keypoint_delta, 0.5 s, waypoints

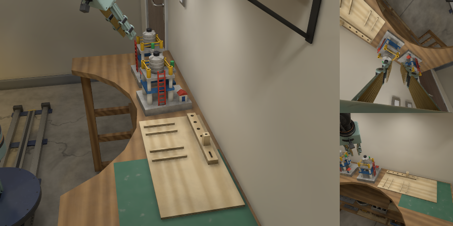R -167 438 1291, 39 82 42, -74 0 68, 34. Camera 772, 0 53 85, 100 1 0

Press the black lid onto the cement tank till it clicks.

done
